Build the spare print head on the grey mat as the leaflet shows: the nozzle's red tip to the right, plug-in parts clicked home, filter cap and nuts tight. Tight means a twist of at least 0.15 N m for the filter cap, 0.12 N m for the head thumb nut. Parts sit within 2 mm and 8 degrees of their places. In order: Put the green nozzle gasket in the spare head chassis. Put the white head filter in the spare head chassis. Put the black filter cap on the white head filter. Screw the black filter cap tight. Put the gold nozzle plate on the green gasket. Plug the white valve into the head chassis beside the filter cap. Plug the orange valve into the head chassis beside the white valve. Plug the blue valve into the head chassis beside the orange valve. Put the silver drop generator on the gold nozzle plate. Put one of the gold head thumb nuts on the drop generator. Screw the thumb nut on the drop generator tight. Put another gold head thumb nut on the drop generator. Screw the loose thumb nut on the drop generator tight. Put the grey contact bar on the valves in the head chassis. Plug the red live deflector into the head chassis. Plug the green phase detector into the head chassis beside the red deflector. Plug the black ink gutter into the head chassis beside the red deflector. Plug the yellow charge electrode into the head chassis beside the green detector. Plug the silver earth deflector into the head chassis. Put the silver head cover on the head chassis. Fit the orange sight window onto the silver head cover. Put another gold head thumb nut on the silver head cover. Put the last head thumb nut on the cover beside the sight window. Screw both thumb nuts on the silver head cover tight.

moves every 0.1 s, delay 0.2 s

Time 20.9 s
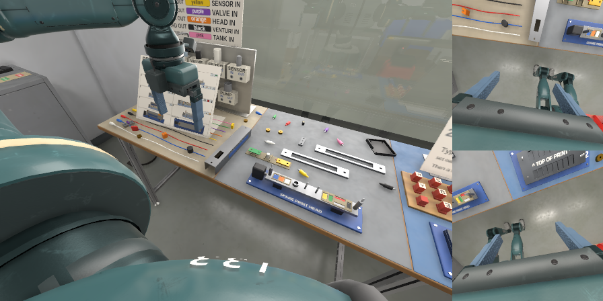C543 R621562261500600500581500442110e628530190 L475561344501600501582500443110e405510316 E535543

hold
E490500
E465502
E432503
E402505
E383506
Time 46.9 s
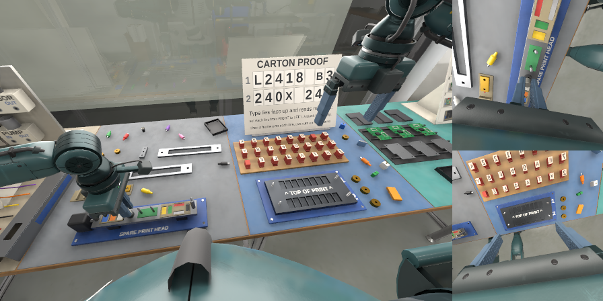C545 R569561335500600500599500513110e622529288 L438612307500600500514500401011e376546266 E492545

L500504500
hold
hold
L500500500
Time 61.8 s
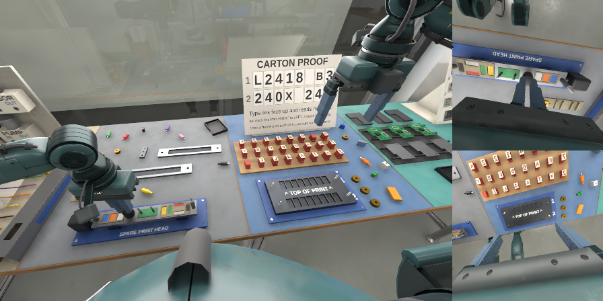C545 R569561335500600500599500513110e622529288 L438608307500600500404500472010e376548265 E492545

L500500500500442501500
L500500500501442500500
L500500500501442500500
L500501500500442500500
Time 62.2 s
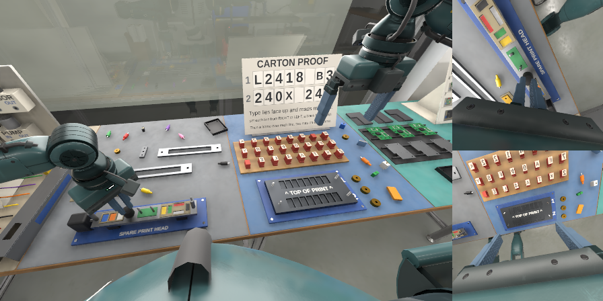C545 R569560335500600500599500513110e622529288 L438608307500600500472500404010e376548265 E492545

L500501500500442500500e501499501
L500500500500442500500
L500499500500442500500
L500500500500443500500
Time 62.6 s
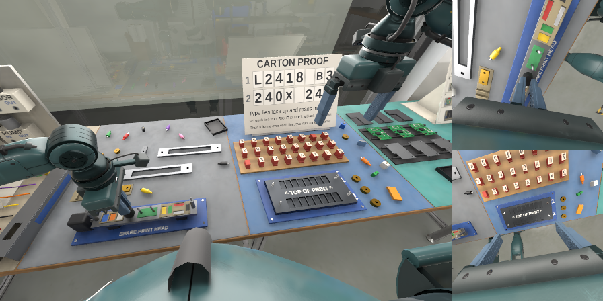C545 R569560335500600500599500513110e622529288 L438608307500600501557500418010e376548265 E492545

L500501500500442500500
L500501500500442500500
L500500500500441501500e501502501
L500500500500442501500
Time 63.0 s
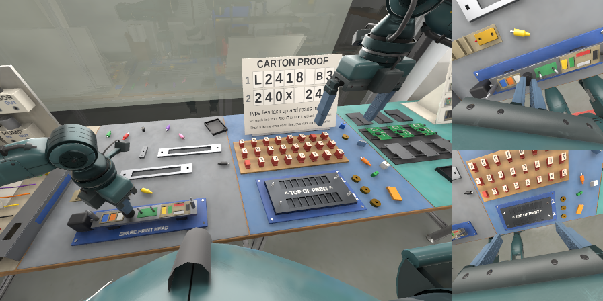C545 R569560335500600500599500513110e622529288 L438608307500600500600500493010e376551264 E492545

L500500500500442500500
L500500500500442500500e499501499
L500500500501442500500
L501500500501442500500
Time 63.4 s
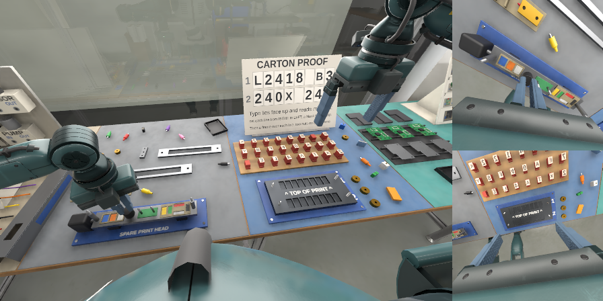C545 R569561335500600500599500513110e622529288 L438609307500600500576500565010e376552265 E492545

L500500500500442500500
L500500500500443500500e500501500
L500501500500460500500
L500500500500484500500
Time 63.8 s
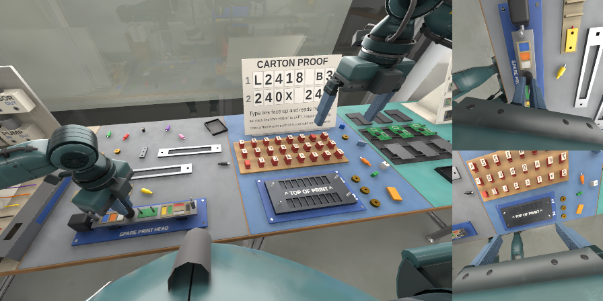C545 R569561335500600500599500513110e622529288 L438609307500600500497500600010e376553264 E492545

hold
hold
L500504500
L500507500500504500500
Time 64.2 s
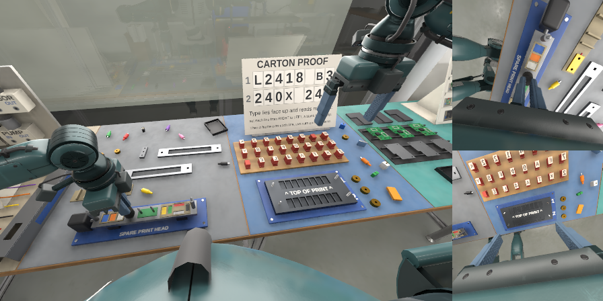C545 R569561335500600500599500513110e622529288 L438609307500600500472500596010e376553264 E492545

L500505500500525500500
L500504500500547500500
L500504500499557500500
L500504500499559500500e500495502
